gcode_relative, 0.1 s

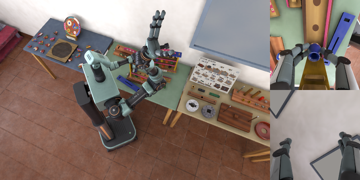R 321 -258 2087, 22 -31 93, 15 95 28, 126, tips 0 -75 146, 12 74 147, -12 74 147. L 435 342 911, 1 1 -100, -74 -68 -1, 27, tips 0 22 145, 12 -22 147, -12 -22 146. Base. Camera 61 -634 2553, 15 41 -90, 92 -39 -3

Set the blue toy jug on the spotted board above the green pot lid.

T2 G91 G1 X-0.2 Y0.7 Z-2.8 A0.0 B0.0 C0.0 S12.5
